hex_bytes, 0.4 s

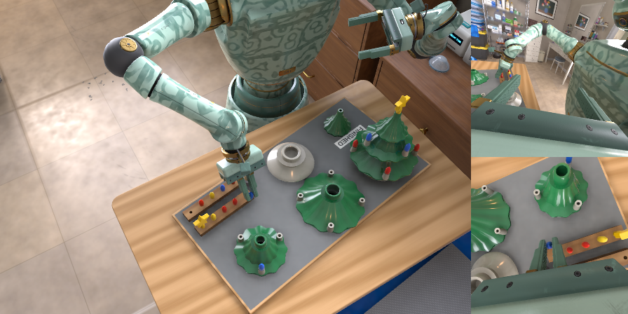R -14 1046 604, 22 90 -38, -86 0 -51, 12. L 272 807 915, -99 16 -7, -7 -3 100, 110. Base. Camera 1115, -4 82 57, 100 5 0

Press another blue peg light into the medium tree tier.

B7479698A7177FE996FFF800800800800800800000800800800
